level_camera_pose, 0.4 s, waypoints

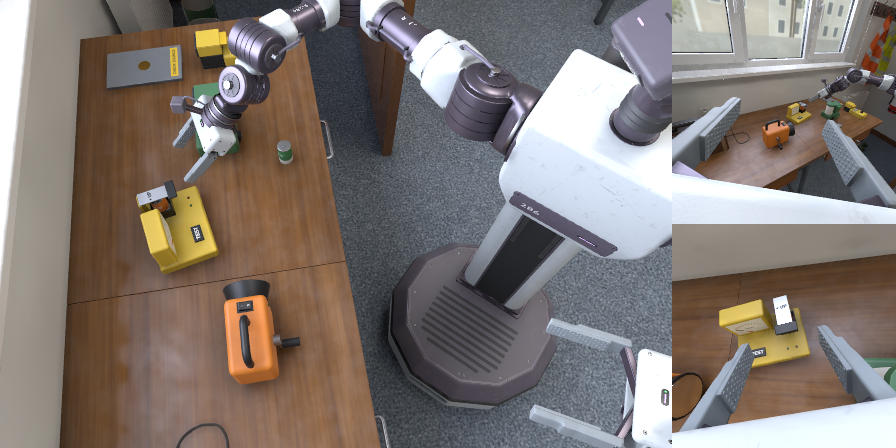R -318 948 597, -64 72 -26, -37 0 93, 80. L 248 646 119, -92 11 37, 38 19 90, 104. Camera 1138, -1 90 43, 100 1 0
R421737399436572474463500593080 L562662280408511537538519590104

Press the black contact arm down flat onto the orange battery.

done
